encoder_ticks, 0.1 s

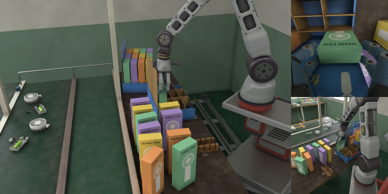R joints 56 18 121 4 35 -113, 565 -382 189, 8 -6 -99, 59 81 0, 89, tips 18 -52 147, 18 52 146, -18 52 146, -18 -52 146. Torso joints 381. Base. Camera 1546 492 834, -62 -63 -47, -70 72 -4
2682,2257,3428,2090,2445,768,89,18,-52,147,18,52,146,-18,52,146,-18,-52,146,381,0,0,2048

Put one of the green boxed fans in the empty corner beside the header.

2679,2239,3420,2086,2471,787,100,18,-57,147,18,59,146,-18,59,146,-18,-57,146,381,0,0,2048
